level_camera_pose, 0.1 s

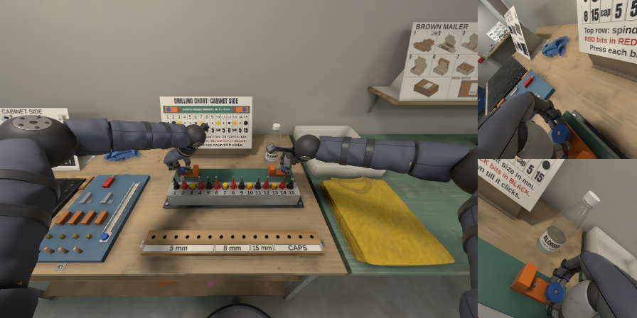R 194 478 477, 0 100 0, 9 0 100, 23, tips 15 27 124, 24 66 125, 6 66 125, -10 40 58, -21 40 53. L -236 476 476, 0 100 0, 95 0 -31, 24, tips 16 -27 124, 23 -66 125, 6 -66 125, -10 -41 58, -21 -40 53. Base. Camera 581, 0 66 75, 100 0 0
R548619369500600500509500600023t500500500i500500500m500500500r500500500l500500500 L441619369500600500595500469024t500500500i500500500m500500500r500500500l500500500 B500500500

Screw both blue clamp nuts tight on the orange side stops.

R548619369500600500552500585008t503515496i498491498m500492497r500501499l500501498 L441619369500600500573500432009t501484495i499508498m500509497r500499499l500499499
